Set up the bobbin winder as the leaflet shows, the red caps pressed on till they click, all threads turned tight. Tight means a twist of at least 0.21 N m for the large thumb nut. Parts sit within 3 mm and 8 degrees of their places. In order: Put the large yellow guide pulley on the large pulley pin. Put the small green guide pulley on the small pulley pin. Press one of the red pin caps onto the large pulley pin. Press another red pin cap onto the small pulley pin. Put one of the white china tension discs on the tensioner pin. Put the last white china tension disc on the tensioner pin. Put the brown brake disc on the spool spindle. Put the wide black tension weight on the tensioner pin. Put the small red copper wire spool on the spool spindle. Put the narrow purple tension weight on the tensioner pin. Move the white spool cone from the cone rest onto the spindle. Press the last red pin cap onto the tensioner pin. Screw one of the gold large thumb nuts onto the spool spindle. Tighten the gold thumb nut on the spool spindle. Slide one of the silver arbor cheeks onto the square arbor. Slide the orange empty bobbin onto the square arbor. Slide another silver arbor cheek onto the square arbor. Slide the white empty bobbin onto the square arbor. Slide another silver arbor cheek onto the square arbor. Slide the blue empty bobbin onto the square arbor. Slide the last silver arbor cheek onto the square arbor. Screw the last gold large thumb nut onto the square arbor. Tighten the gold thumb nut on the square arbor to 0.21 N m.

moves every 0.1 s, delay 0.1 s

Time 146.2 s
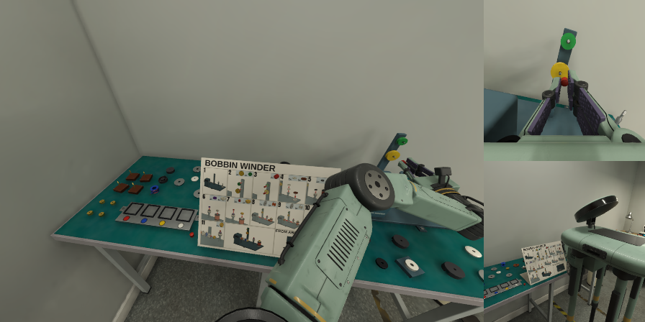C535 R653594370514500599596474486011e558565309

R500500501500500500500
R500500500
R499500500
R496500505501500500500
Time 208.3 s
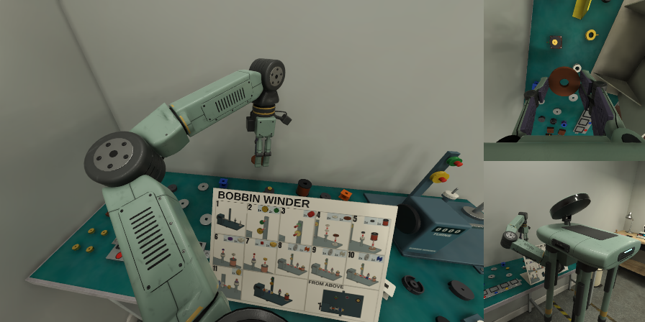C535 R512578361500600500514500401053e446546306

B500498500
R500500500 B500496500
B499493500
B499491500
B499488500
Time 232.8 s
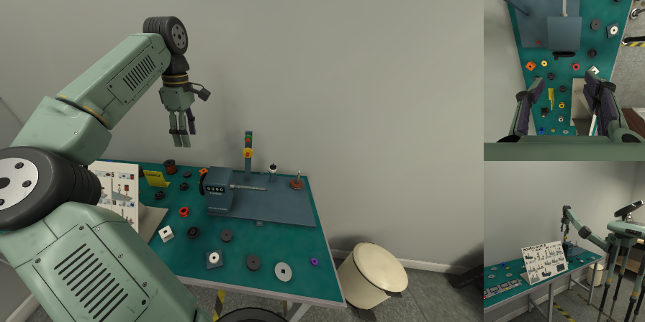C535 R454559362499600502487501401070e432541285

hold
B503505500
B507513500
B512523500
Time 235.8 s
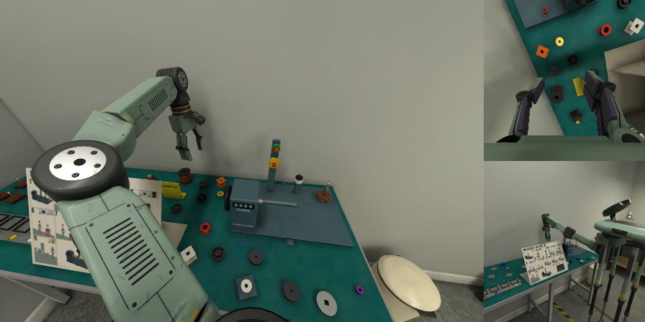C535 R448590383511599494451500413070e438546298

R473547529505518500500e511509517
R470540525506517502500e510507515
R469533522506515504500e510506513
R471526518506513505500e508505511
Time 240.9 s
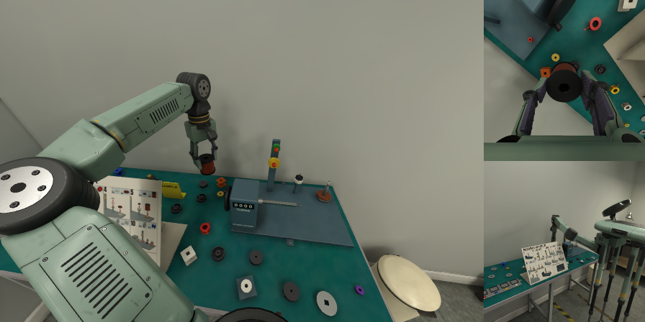C535 R469584365500600504421502438056e429544284

R547478475e508491504
R551481478e510497513
R553487484
R556490488
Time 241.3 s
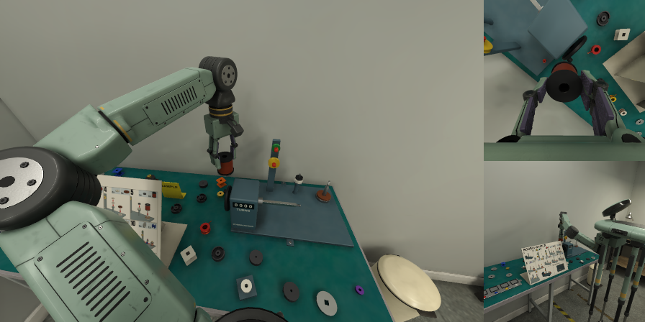C535 R488576355500600503421502438056e434540288

R558495493500501500500e523500530
R557499497e526504534
R558502500e530500531
R557503502e534501532
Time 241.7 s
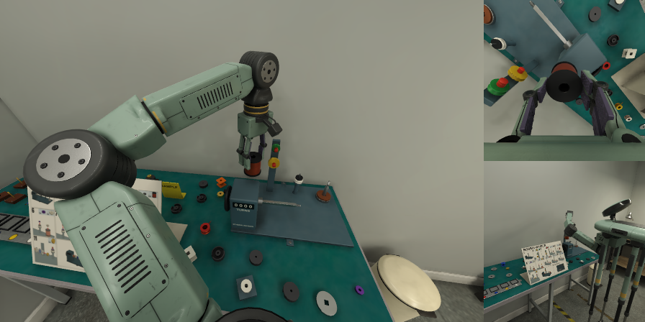C535 R509575353500600503421502439056e441540297

R558503504e537507535
R556505508
R555506510
R555506512
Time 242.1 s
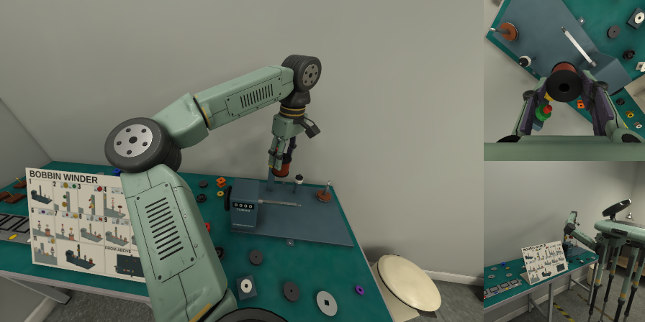C535 R532577354500600503421501439056e457541311

R555506515
R554508518
R553509520
R552509521
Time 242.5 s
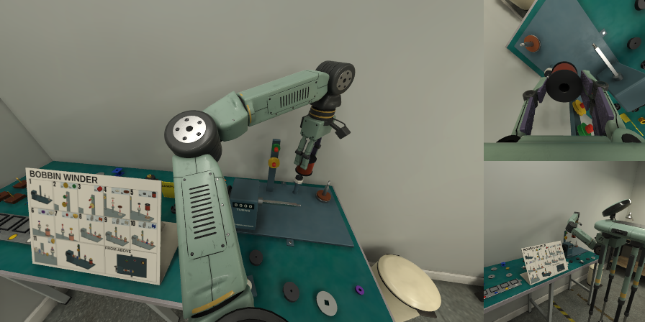C535 R555580360500600502421501439056e477542320

R548508521
R545507521501501500500
R534506516
R523504511
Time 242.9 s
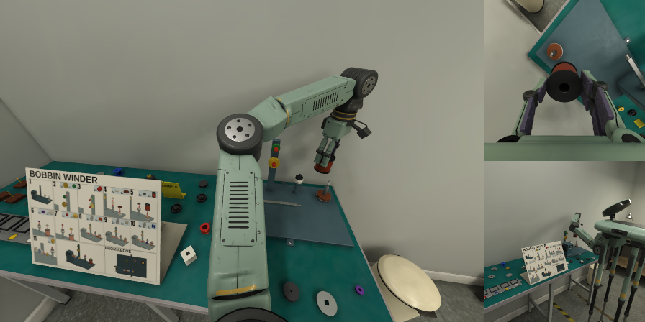C535 R577585369499600502420501439056e503546325

R510500506
hold
hold
hold
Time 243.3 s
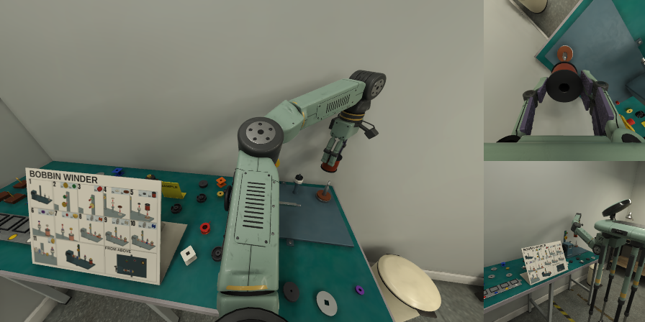C535 R582586371500600503420502440056e506547325

hold
hold
hold
R500497500
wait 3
R503504495
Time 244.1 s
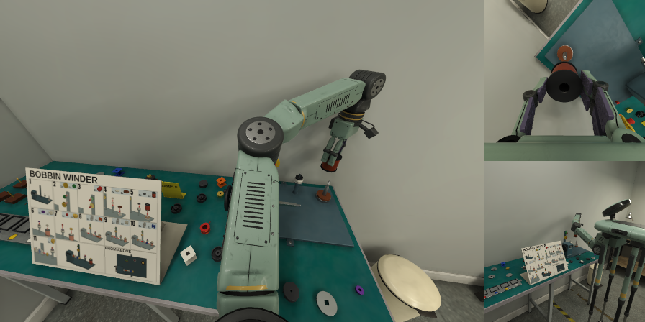C535 R582586372500600503420502440056e506547325

R506511490499500500500
R508518488
R508521489499500501500
R505519493
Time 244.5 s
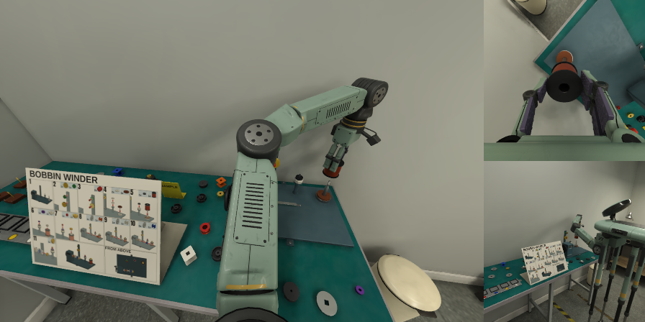C535 R584592368499600502420501440056e506549326

R503513497
R500508500
R499506500
R499506500
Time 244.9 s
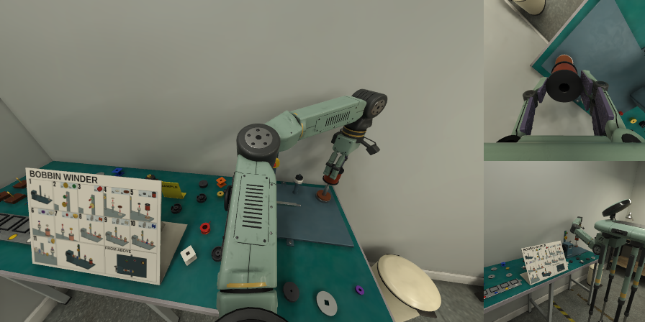C535 R585598367499600502420500440056e506552327

R500506499
R500506500
R500506500
R500506500
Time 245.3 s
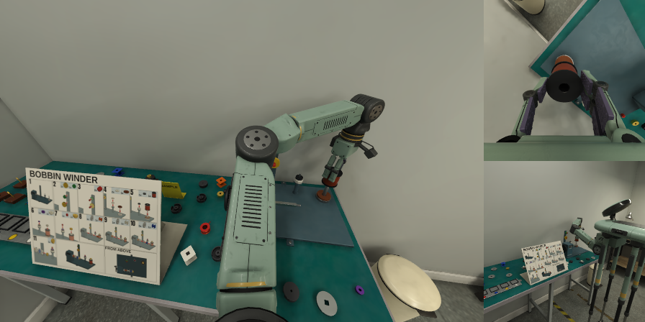C535 R585602367499600502420500440056e505553328

R500506499
R500505499
R499506500
R500506500
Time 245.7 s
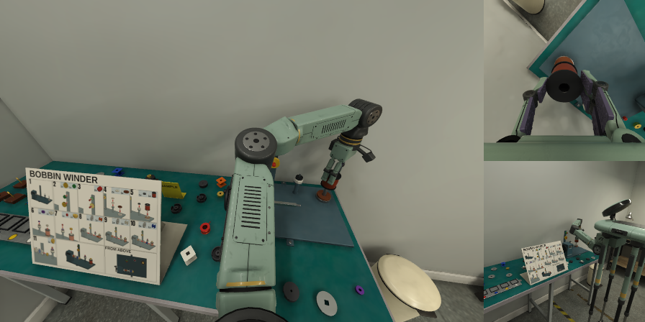C535 R585605367499600502420500440056e504555328

R500507500
R500508500
R499511500
R499515499
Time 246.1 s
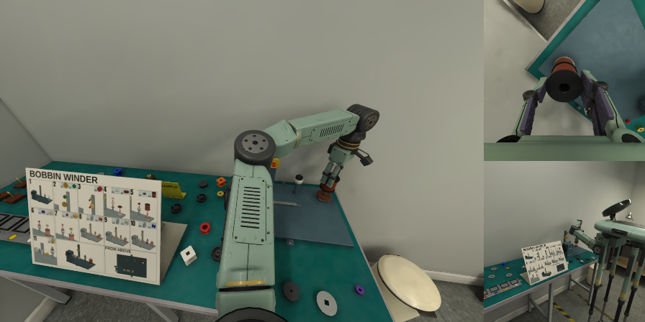C535 R585609367499600502420500440056e504556329

R500519499
R500518499
R500515499
R500508499
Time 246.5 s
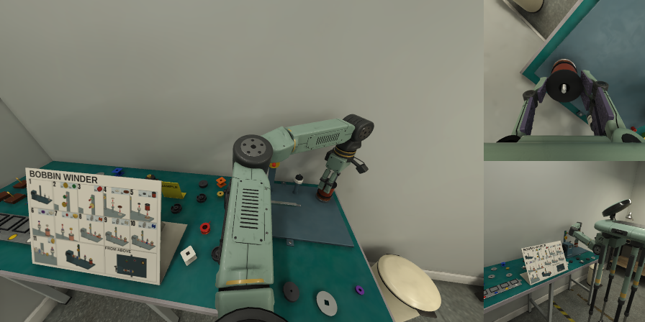C535 R585618367499600502420500440055e503561330

hold
hold
R500500499500500500513
hold
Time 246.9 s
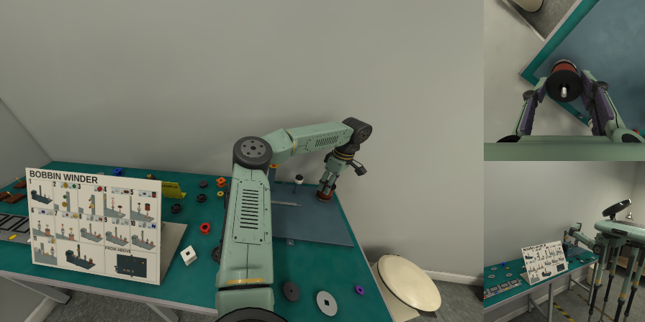C535 R585619367499600502420500440057e503561331

hold
hold
R499498501
R499491500
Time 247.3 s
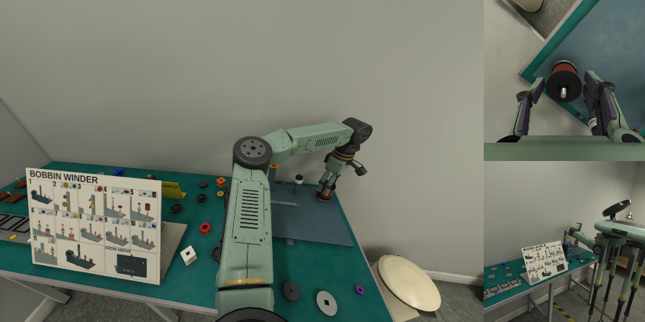C535 R585618367499600502420500440069e503561331

R500482500
R501470500
R501463497500500500463
R499468483
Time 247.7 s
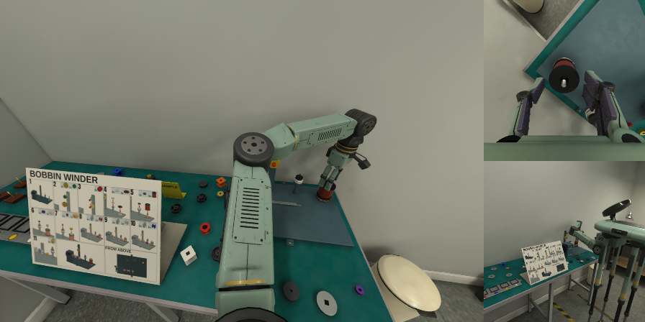C535 R585610367499600502420500439069e503558330

R497480468
R495495455
R495505450499499500500
R495511447e481493497
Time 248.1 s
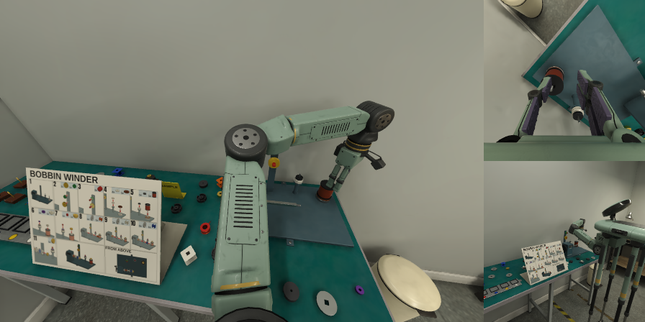C535 R584604350499600502421501439036e497552328

R495512447e485502500
R495511448499500499500e488512504
R496512447
R495511447
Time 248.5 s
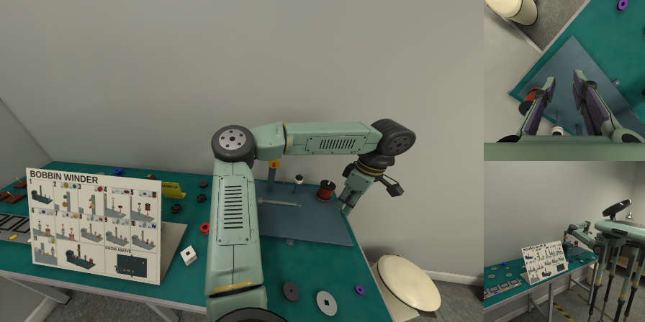C535 R582608328500600502421501439032e492553328

R495511446
R495511447498499500500
R496512448
R496512447e509509504
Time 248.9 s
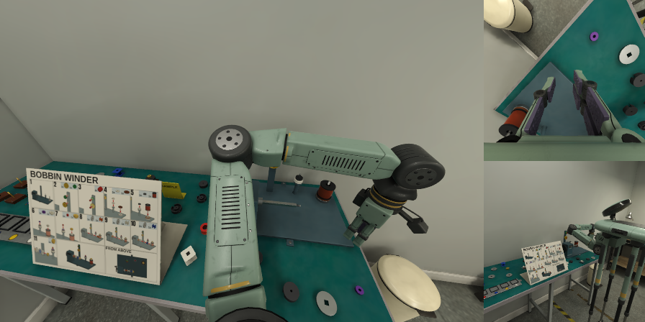C535 R580613307500600501421501438032e492552328

R496512447e514517507
R496518455
R497524466
R498525479
